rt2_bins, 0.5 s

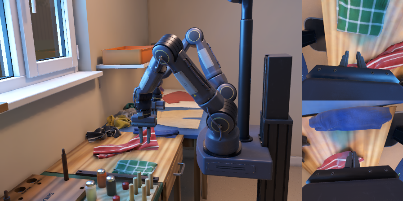R 435 -158 864, 5 20 -98, -100 1 -5, 1. L 412 97 856, 0 0 -100, 100 2 0, 24. Base. Camera 41 1355 1353, 25 -94 -23, -97 -25 -4

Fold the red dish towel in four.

0 122 106 134 128 128 132 255 123 96 116 128 128 138 200 128 128 128
